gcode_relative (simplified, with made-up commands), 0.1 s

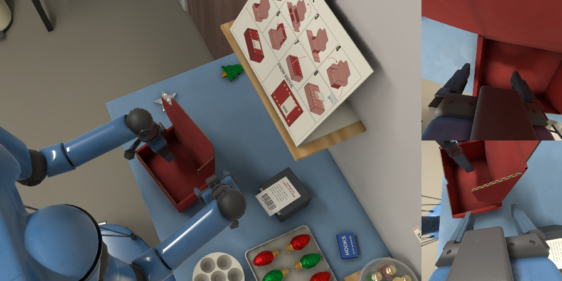R 465 -139 128, 20 56 -80, 97 -20 10, 84. L 456 87 59, 17 -2 -98, -14 -99 0, 94. Base. Camera 148 -522 1479, 28 32 -90, 71 -70 -3

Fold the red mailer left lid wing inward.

T1 G91 G1 X-14.8 Y3.4 Z-7.2 A-2.3 B2.1 C1.4 S84.3
T2 G91 G1 X1.6 Y2.6 Z14.2 A-0.8 B-0.3 C-0.1 S53.5
